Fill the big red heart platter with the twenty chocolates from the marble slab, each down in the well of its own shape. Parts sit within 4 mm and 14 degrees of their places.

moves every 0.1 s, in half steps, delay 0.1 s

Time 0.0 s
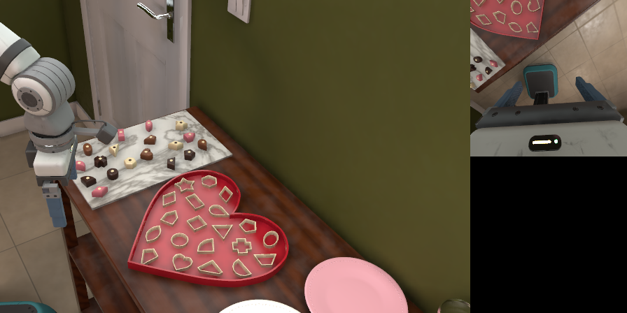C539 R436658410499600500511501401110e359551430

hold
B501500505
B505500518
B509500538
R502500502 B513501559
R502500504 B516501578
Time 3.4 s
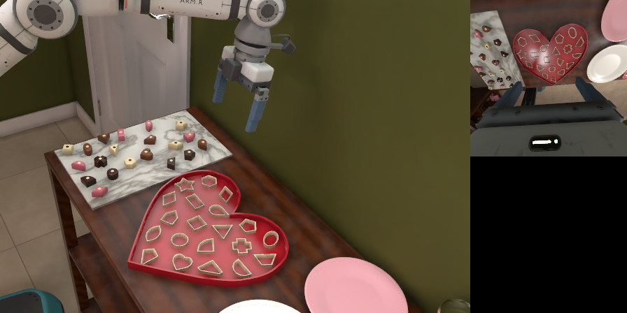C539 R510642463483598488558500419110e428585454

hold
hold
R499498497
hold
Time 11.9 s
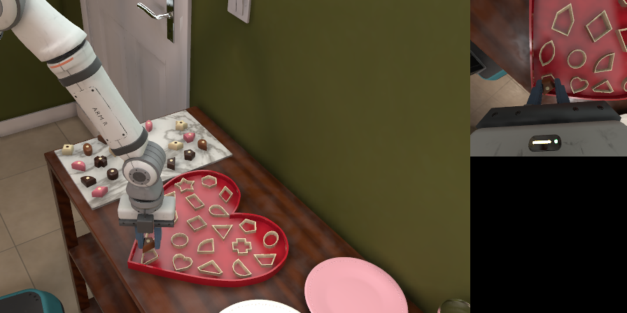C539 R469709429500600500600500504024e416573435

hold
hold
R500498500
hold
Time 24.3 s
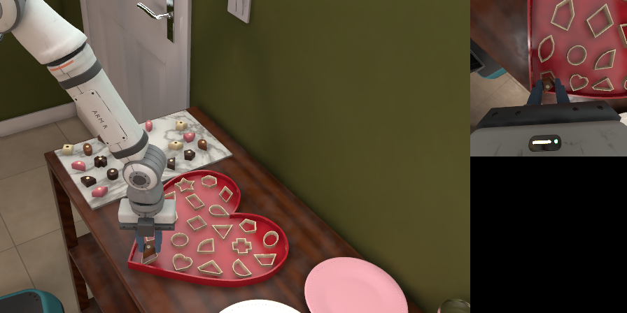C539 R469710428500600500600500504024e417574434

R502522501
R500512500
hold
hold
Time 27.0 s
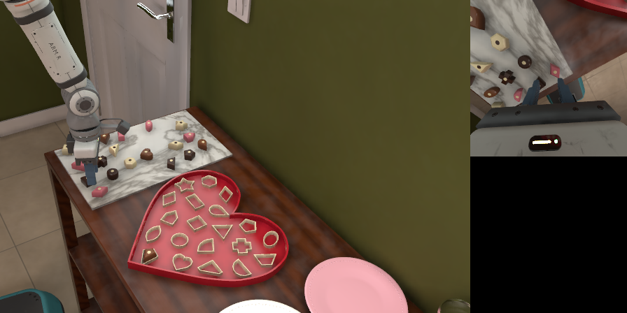C539 R425706480500600500509500400036e394561462

R483512518502516501500
hold
hold
R500500500500500500500
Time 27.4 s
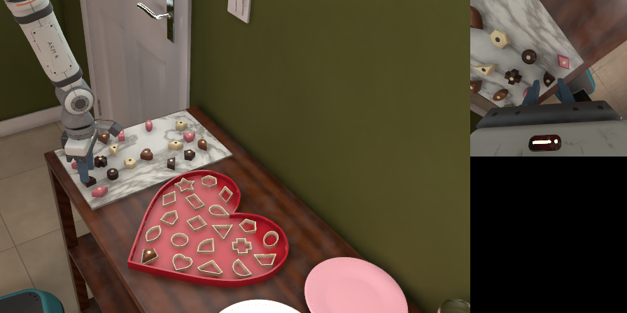C539 R422708484500600500498500400036e394562467

hold
hold
hold
R498512499500502500504
R498524499
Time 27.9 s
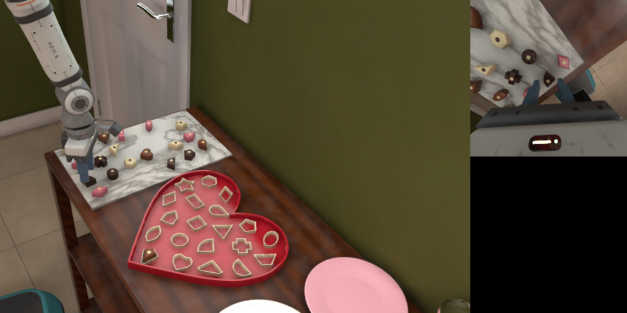C539 R422709484500600500498500400036e394563467

R499530497500502500500
R501524498
R498514499
hold
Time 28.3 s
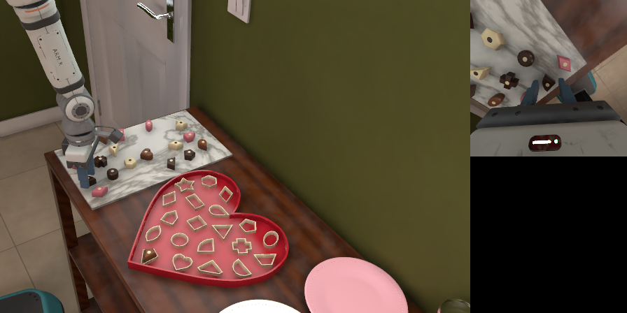C539 R422713483500600500496500400040e399566469

hold
hold
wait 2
R500500500500500500485
hold
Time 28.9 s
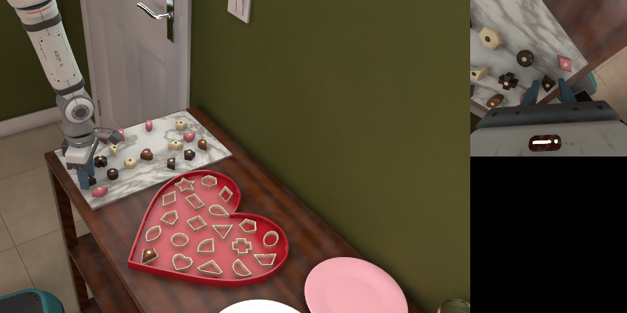C539 R422714483500600500496500400040e399566470

hold
hold
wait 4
R500482500
R503464499
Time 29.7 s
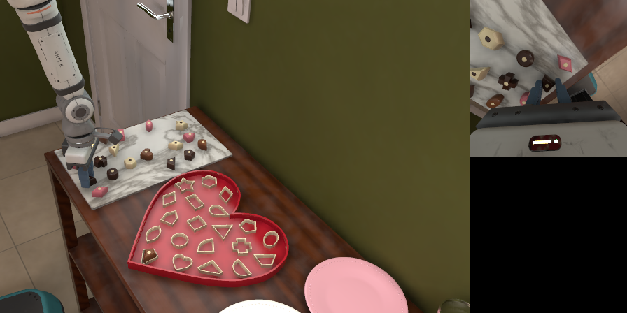C539 R422714483500600500496500400027e399566470

R513454491500496500500
R526458481500492500500
R553468467500482500500
R576478454500474500500
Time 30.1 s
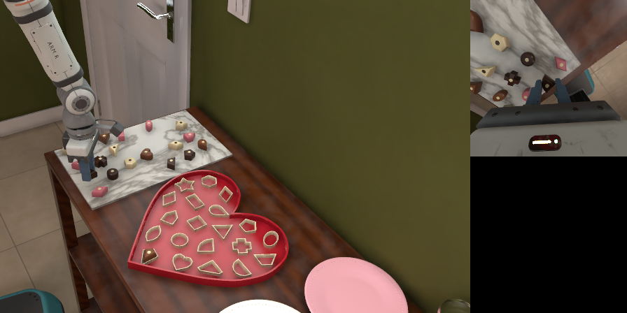C539 R424707482500600500499500400027e394562464

R598490441500468500500
R606498437498464499500
R608500433498464499500
R609500431498462499500
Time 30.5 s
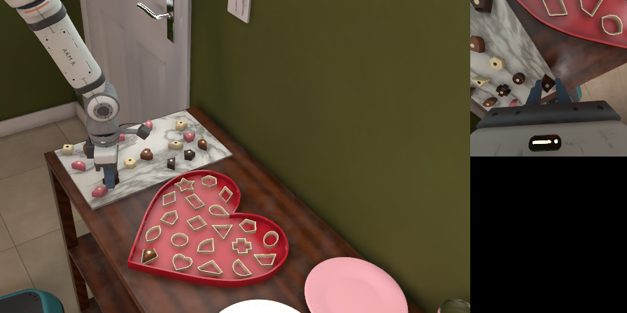C539 R442704472500600501519501402027e400563457

R611500432498462499500
R611500432498462499500
R610500434498464499500
R608500433499464497500
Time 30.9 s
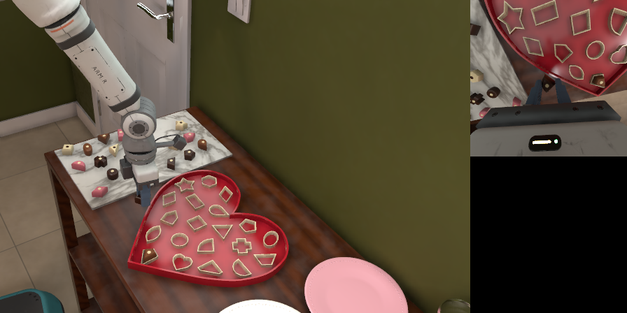C539 R461704460499600501541501409027e411569450

R610500434499462497500
R607500435498464499500
R601510439498466499500
R589522446498470499500
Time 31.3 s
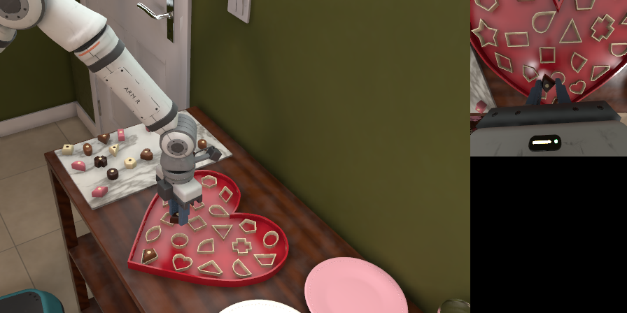C539 R486704445500600500565501424027e422578443

R564526461500478500500
R540522476501486498500
R518512491
hold
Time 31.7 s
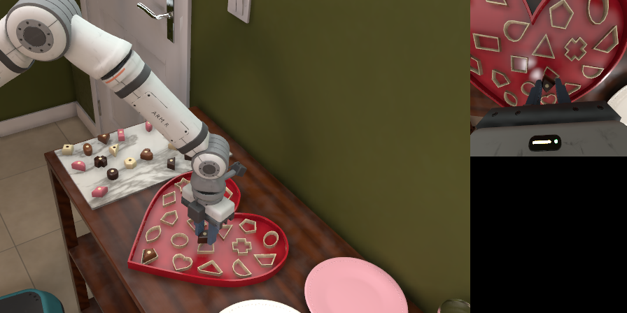C539 R499708437499600501576501436027e430587438

R500500500498500499500
R500498500
hold
hold
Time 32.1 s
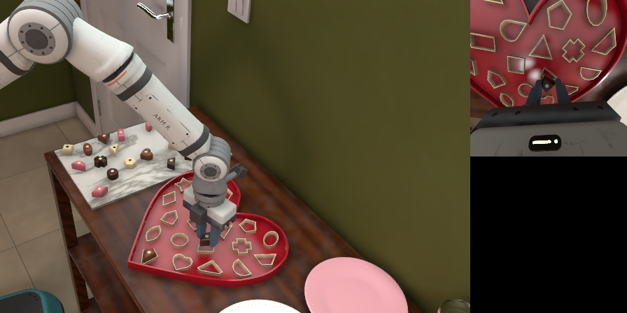C539 R500709436500600500578500437027e431588438

hold
R500512500
R500524500
R500528500
R500522500
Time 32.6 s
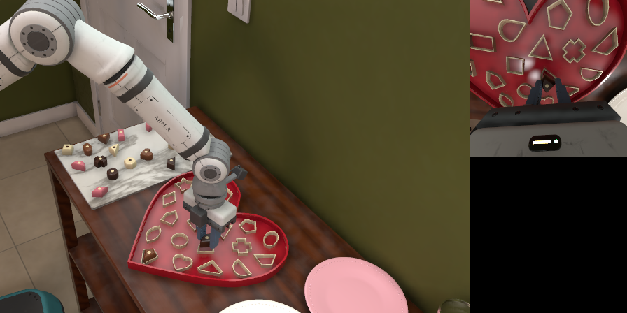C539 R500711436500600500578500437027e432589438

hold
hold
R500500500
hold
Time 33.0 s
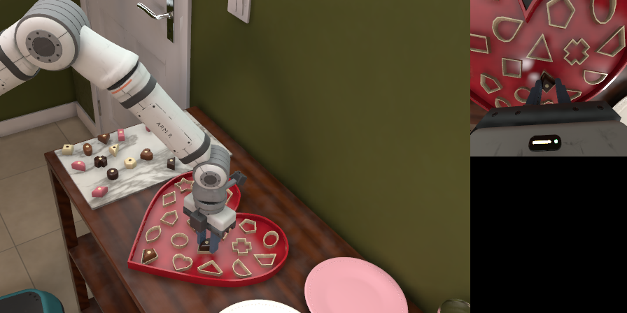C539 R500714436500600500578500437027e433591438

hold
R500498500500500500508
hold
hold
R500500500
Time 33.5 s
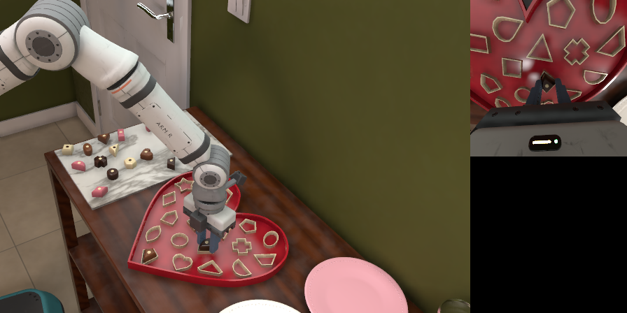C539 R500714436500600500578500437027e433591438

hold
hold
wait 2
R500482500500500500508
R499464502
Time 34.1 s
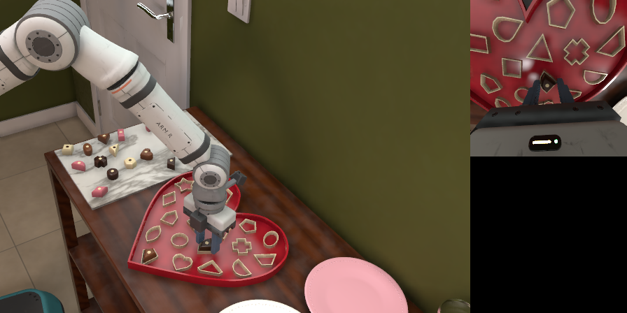C539 R500714436500600500578500437035e433591438

R495454515500502500500
R491458533500504500500
R488468565500508500500
R482478591500514500500
